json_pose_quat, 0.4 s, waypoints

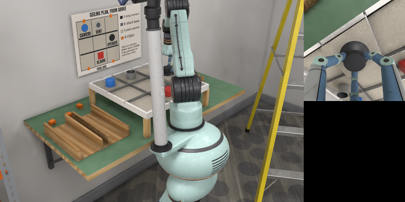R 391 -314 189, 0 1 -100, -51 86 1, 47, tips 0 -30 146, 28 17 146, -27 16 146. Base. Camera -815 957 891, 64 -61 -47, -69 -73 0
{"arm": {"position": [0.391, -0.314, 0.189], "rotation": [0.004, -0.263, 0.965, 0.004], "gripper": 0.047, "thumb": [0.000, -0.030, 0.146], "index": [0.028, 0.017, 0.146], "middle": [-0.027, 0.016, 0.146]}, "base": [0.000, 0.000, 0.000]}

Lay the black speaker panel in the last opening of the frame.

{"arm": {"position": [0.391, -0.314, 0.165], "rotation": [0.003, -0.258, 0.966, 0.004], "gripper": 0.032, "thumb": [0.000, 0.002, 0.130], "index": [-0.011, -0.006, 0.120], "middle": [0.011, -0.006, 0.121]}}
